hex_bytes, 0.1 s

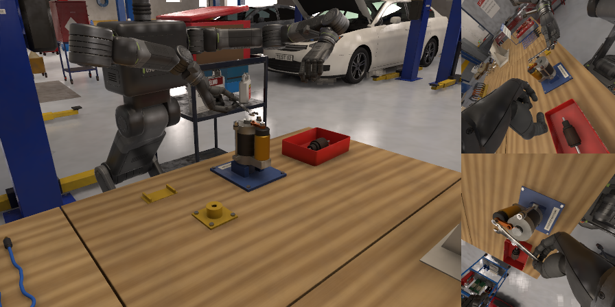R 10 278 1119, 94 18 30, -13 97 -19, 0, tips 15 44 123, 23 60 125, 5 57 125, -11 43 56, -22 42 51. L 273 240 1195, 0 100 0, 73 0 69, 15, tips 17 -26 107, 17 -68 108, 6 -43 74, -10 -40 66, -21 -39 60. Base. Camera 1312, -1 39 92, 100 2 0

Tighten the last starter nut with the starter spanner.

81182E8277FC7D47FDFFF800800800800800800800800800800800800800800800800800800800800800D78800800800800800800800800800800800800800800800800800800
